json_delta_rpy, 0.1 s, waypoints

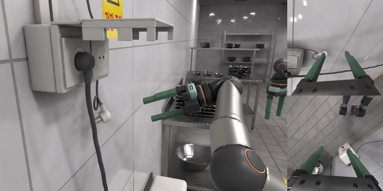R 484 -232 1152, 0 0 -100, 0 100 0, 80. L 479 434 1289, 55 77 -32, 19 -49 -85, 66. Camera -30 747 1494, 84 -47 -26, -49 -87 1

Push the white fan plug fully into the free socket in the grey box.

{"right": {"position": {"x": 0.1, "y": -0.1, "z": -0.1}}, "left": {"position": {"x": 4.7, "y": 14.7, "z": -0.4}, "rotation": {"roll": -3.0, "pitch": -6.4, "yaw": 8.6}}}
